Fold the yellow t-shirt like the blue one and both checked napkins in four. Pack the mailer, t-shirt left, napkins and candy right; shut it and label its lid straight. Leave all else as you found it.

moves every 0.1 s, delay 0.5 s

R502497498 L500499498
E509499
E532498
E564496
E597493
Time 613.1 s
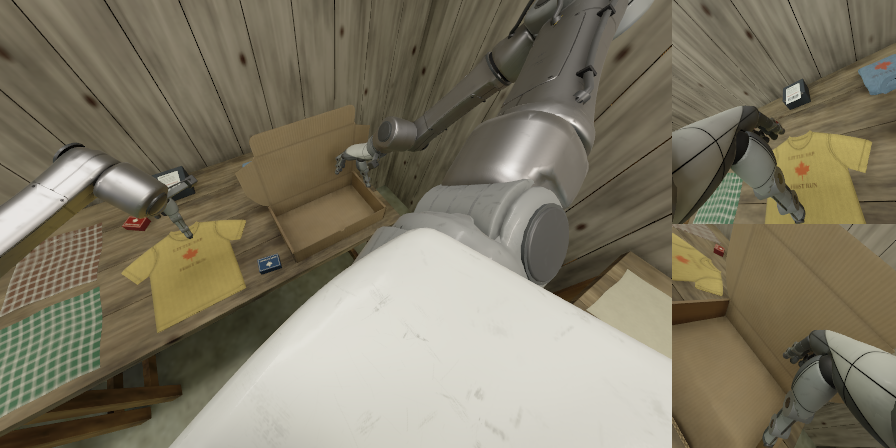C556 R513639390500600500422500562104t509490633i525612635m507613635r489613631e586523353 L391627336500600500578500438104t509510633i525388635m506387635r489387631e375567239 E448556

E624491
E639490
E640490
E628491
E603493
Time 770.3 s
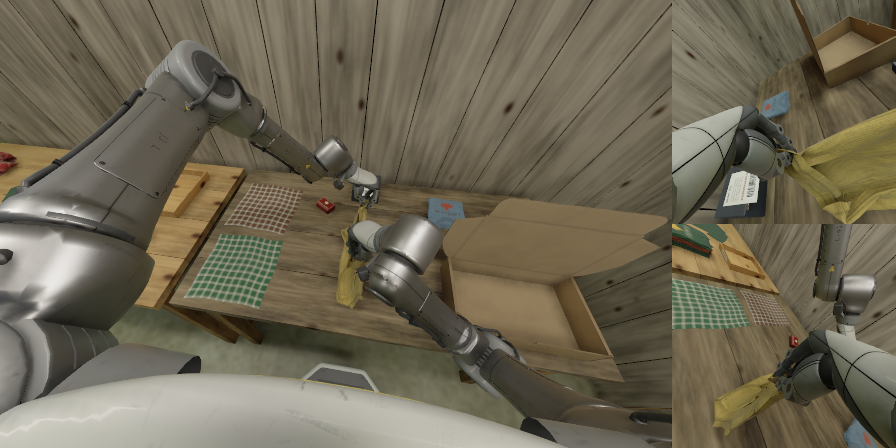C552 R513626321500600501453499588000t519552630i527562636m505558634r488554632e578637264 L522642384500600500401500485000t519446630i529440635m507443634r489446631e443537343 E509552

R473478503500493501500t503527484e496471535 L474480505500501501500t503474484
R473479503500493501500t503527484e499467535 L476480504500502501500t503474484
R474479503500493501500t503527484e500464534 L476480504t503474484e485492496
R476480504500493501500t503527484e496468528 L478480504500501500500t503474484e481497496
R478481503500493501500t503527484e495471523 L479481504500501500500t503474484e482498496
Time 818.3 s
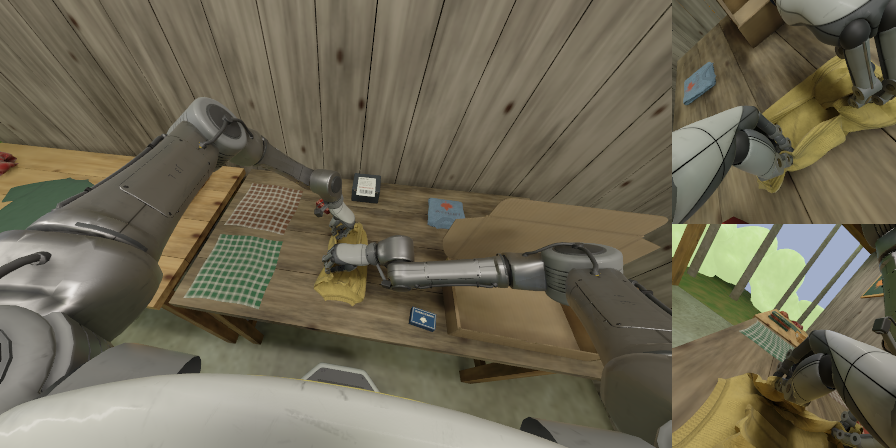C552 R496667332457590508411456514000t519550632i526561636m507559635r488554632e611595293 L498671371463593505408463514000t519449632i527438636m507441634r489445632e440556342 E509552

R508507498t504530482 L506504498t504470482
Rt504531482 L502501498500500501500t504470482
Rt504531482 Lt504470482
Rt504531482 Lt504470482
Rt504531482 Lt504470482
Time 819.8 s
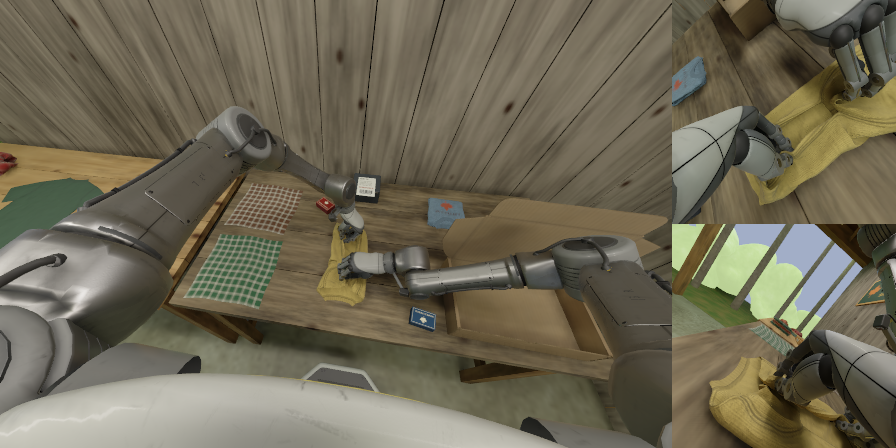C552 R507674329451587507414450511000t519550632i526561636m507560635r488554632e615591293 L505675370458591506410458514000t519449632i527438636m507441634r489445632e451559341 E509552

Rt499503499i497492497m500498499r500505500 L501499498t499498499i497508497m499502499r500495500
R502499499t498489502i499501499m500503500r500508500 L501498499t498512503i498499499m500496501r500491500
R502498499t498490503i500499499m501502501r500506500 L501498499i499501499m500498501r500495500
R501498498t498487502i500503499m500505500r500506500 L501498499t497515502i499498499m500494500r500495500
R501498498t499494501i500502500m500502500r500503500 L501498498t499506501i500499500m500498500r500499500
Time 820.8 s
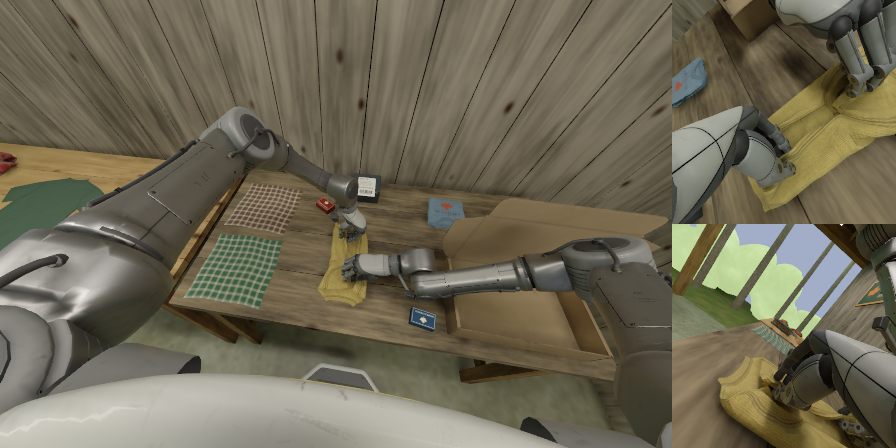C552 R510674328451587507414450511010t516537635i525563635m507564635r488564631e617589291 L507675370458591506410458514010t516463634i525437635m506437635r488436632e452559341 E509552

R504498498t500499500i500502500m500501500r500502500 L505498498m500498500
R504497498t500497500i500503500m500502500r500503500 L506498498t500502500i500498500m500498500r500498500
R505497498i500501500r500501500 L506498498t500502500i500498500m500498500r500498500
R505497498i500501500m500502500r500501500 L506497498m500499500
R505497498t500499500i500501500r500501500 L505496498i500498500m500499500r500498500
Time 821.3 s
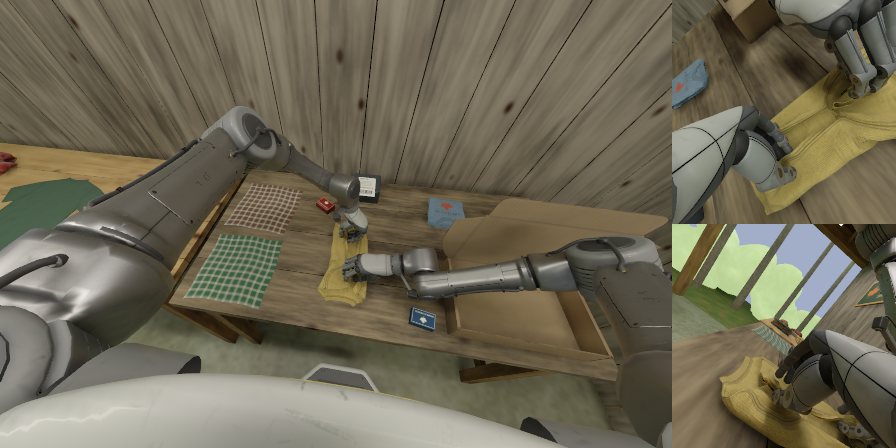C552 R512673328451587507414450511018t516534635i525567635m507568635r488568632e618588291 L508674370458591506410458514018t516467634i525432635m506432635r488432632e453559341 E509552

R506497498499501499500t500499500m500502500 L502495498500500498500t500501500m500499500
R506496498499502498500t500498500i500502500r500502500 L500494498500499497500t500501500m500498500
R506492497499505496500 L497491498500498495500t500501500m500499500
R505488495499506495500i500502500m500501500 L497487498499497493500t500502500i500499500m500499500r500499500
R506485494499507495500t500499500m500501500r500501500 L496483496499497492500m500499500
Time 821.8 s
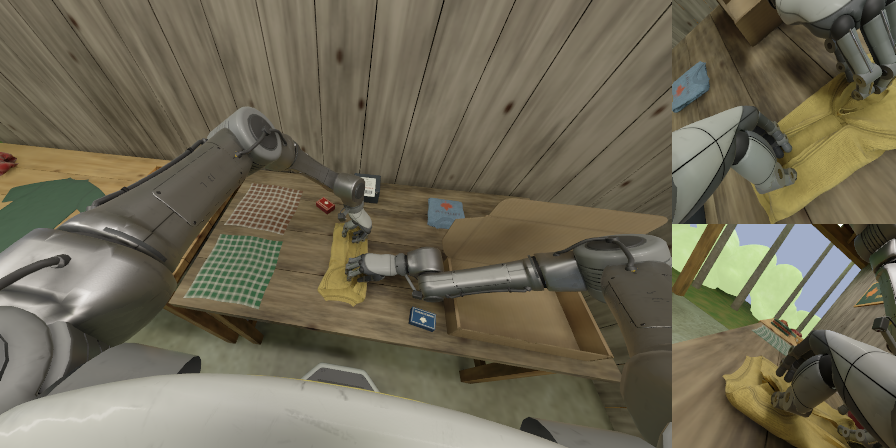C552 R515672327451587507414450511024t515531634i525570635m507571635r488571632e620587290 L512674369458591506410458514024t515470634i525429635m506429635r488428632e456559341 E509552

R506483494499507494500t500498500i500501500m500502500r500502500 L495482495500497492500t500502500i500498500m500498500r500498500
R506484494499507494500i500501500 L494482495500497492500
R505486494499507495500i500501500 L494485495499497492500t500501500
R505490495498507495500m500501500 L493488495499495493500t500501500
R504492495498508495500t500499500i500501500m500501500r500501500 L492491494499493494500t500501500i500499500m500499500r500499500
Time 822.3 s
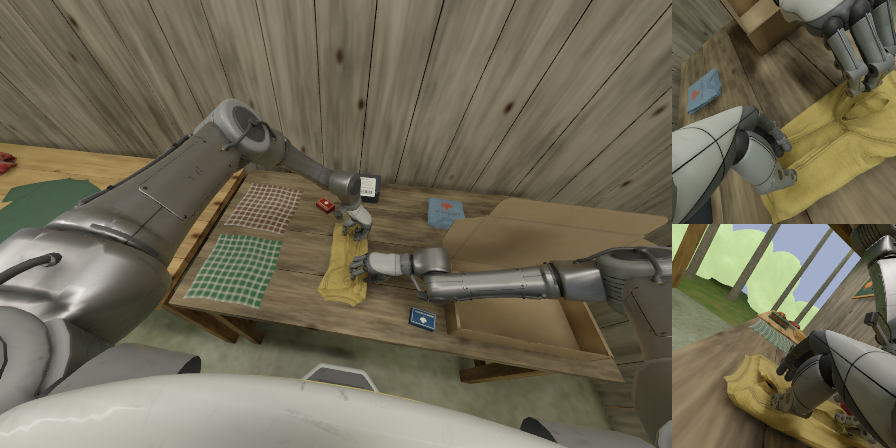C552 R519668326457590509412456518028t515529634i525573635m507573635r488573632e626586285 L512669369466594504407466511028t515471634i525428635m507427635r488427632e451556342 E509552

R504494495498509496500e500521476 L489492492500490495500t500501500
R504495495497510497500t500498500i500502500m500501500r500501500e499521476 L485493490500488496500t500502500i500498500m500499500r500498500
R504496494497511497500i500501500e498518480 L481493488500488496500m500499500
R504496495497511497500i500501500m500501500r500501500e497516483 L478495487500488496500m500499500
R503496495497510497500 L475495486500488496500
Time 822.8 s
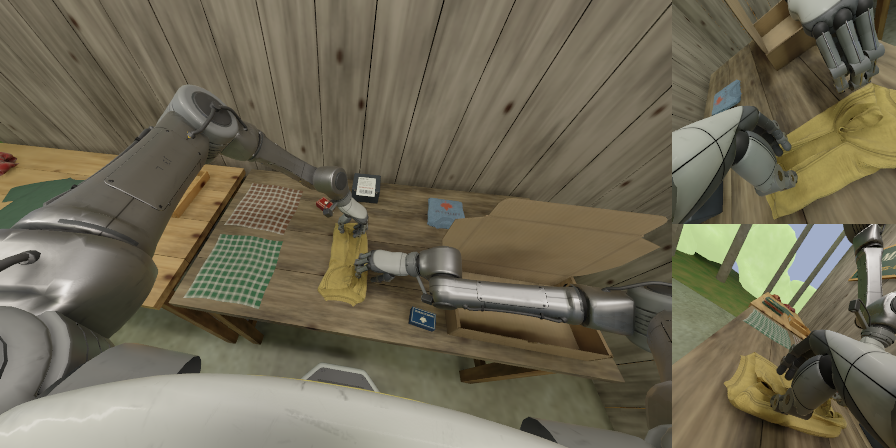C552 R523662324468594511411466531031t515527634i525574635m507575635r488575632e632593271 L510661366479598502402479504031t515473634i525426635m507426635r488425632e437552343 E509552

R504497496497510496500t500499500i500501500m500501500r500501500 L474494485500488496500t500501500i500499500m500499500
R504497495497511496500 L473495484500488496500
R503497495497511497500t500499500i500501500m500501500r500501500 L474496483499488497500t500501500m500499500r500499500
R502497495497510497500t500499500m500501500 L475496482499488497500t500501500m500499500
R502497496497510496500t500499500i500501500m500501500r500501500 L476496482500488496500t500501500i500499500m500499500r500499499
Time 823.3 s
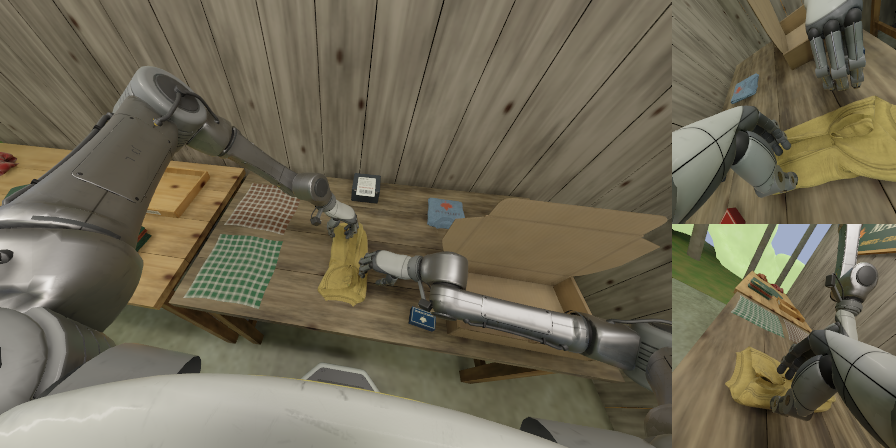C552 R526659322476596510418474550035t514525634i525576635m507576635r488577632e632603258 L501658361487599498402487482035t514475634i525424635m507424635r488423632e426545342 E509552

R501498496497510496500 L478497482500488496500e487493495
R501499496496511497500t500499500i500501500m500501500r500501500 L481498482500488496500t500501500i500499500m500499500r500498500e487495495
R500499496496511497500t500499500i500501500 L487498483500488497500t500501500e486501495
R500498497497510497500t500499500i500501500m500501500r500501500 L490499483500488497500t500501500i500499500m500499500e486506495
R499499497498511498500t500499500 L494499483500488498500t500501500e488508496
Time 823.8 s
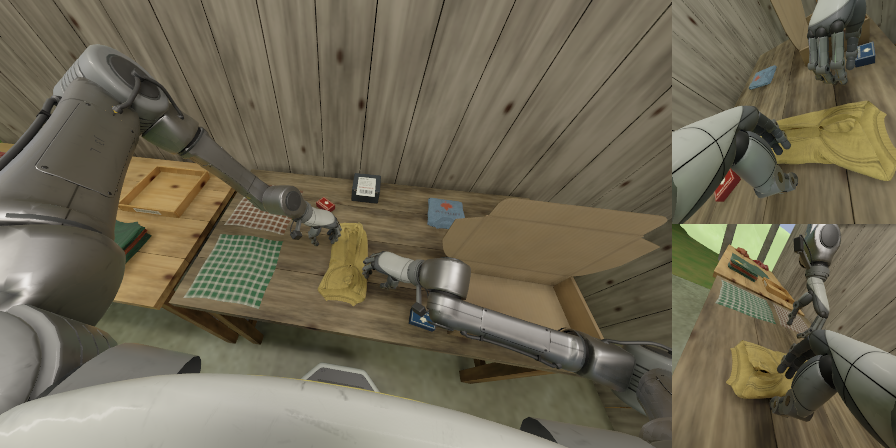C552 R528658319483598508428482567037t514524634i525577635m507577635r488578632e629610251 L487656352495600496408494460037t514476634i525423635m507423635r488422632e414537339 E509552

R499500497498511499500 L496501483499488499500e491511497
R499500497498511500500 L498501483499488499500e494512498
R499500497498512500500t500499500i500501500m500501500r500501500 L498501484500488499500t500501500i500499500m500499500e491515497
R498501497498512500500 L498502484500488499500e490519496
R498501498498512500500t500499500i500501500 L498503483499488499500t500501500m500499500r500499500e491520496
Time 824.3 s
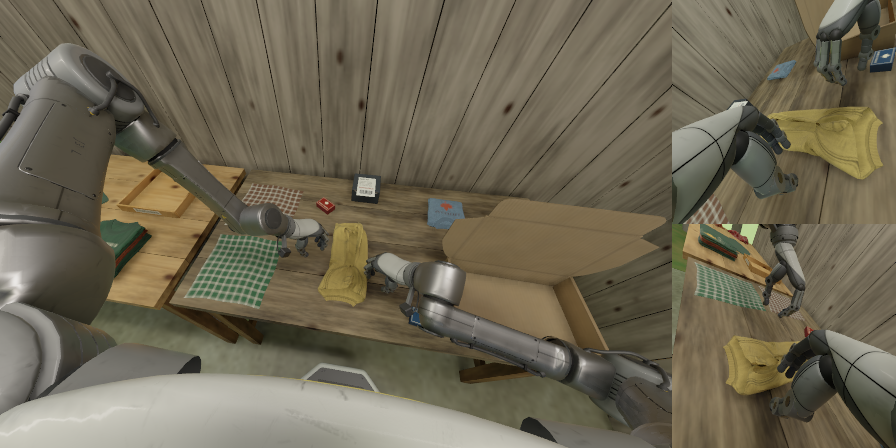C552 R529658318490599504442491581039t514523634i525579635m507579635r488579632e624617249 L480655343503600496420500440039t514477634i525421635m507421635r488420631e406536336 E509552

R498502498498512500500t500499500 L499504483499489499500e490525495
R497501498498511500500 L500504484500489499500e489527494
R497501498498511500500 L500504484500488499500e490529493
R497502498498512500500t500499500i500501500m500501500r500501500 L501505484500488499500t500501500i500499500m500499500r500499500e491530493
R496503498498512500500 L502506484499488499500e492532492
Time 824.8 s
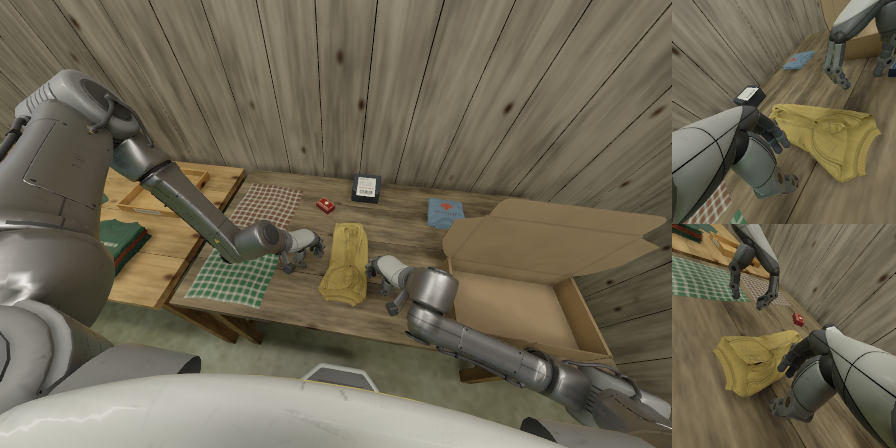C552 R529659317490600502461494592041t514522634i525580635m507580635r488580632e617624245 L479656335506600496436501423041t514478634i525420635m507420635r488420631e400543334 E509552

R496503498498510500500 L502506485499490499500e494530492
R498501499499506500500 L502503490500494500500e496519495
Le499508498
L501499499
hold
